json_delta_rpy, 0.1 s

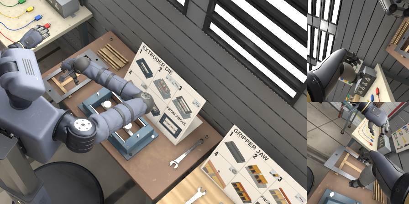R 417 85 998, 0 0 -100, 34 94 0, 81, tips 16 1 125, 21 94 126, 4 98 125, -12 98 122, -28 98 105. L 521 303 1047, 76 17 -63, -61 53 -59, 29, tips 15 -25 124, 21 -69 125, 4 -69 125, -12 -70 121, -27 -72 109. Base. Camera -397 -683 2677, 46 19 -87, 47 -88 6

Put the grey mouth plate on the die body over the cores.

{"right": {"position": {"x": -0.4, "y": -0.3, "z": -12.5}, "rotation": {"roll": 0.2, "pitch": -0.1, "yaw": 0.3}, "grip": 0.66, "thumb": {"thumb_x": -0.5, "thumb_y": 4.0, "thumb_z": 0.0}, "index": {"index_x": 0.0, "index_y": -4.3, "index_z": -0.1}, "middle": {"middle_x": 0.0, "middle_y": -5.0, "middle_z": 0.0}, "ring": {"ring_x": 0.0, "ring_y": -4.6, "ring_z": 0.0}, "little": {"little_x": 0.0, "little_y": -3.9, "little_z": 1.7}}, "left": {"position": {"x": 2.8, "y": -6.3, "z": -5.1}, "rotation": {"roll": 2.2, "pitch": 3.2, "yaw": -3.4}, "grip": 0.33}}
